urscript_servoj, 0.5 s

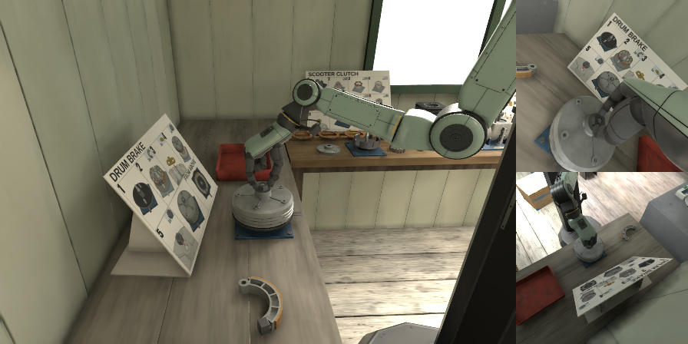R joints 49 8 94 25 -74 -44, 487 -328 133, 0 -1 -100, 99 -12 0, 10, tips 19 35 148, 22 76 150, 8 54 76, -14 51 68. Torso joints 796. Camera 729 440 575, -25 -85 -45, -96 29 0
servoj([0.8613, 0.1380, 1.6321, 0.4280, -1.2862, -0.7599])
rq_move(233)
set_thumb([0.019, 0.035, 0.148])
set_index([0.022, 0.076, 0.150])
set_middle([0.008, 0.054, 0.076])
set_ring([-0.014, 0.051, 0.068])
set_torso([0.796])

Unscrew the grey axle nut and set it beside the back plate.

servoj([0.9163, 0.3785, 1.2895, 0.6493, -1.6536, -1.5170])
rq_move(255)
set_thumb([0.022, 0.057, 0.141])
set_index([0.025, 0.051, 0.141])
set_ring([-0.014, 0.052, 0.068])
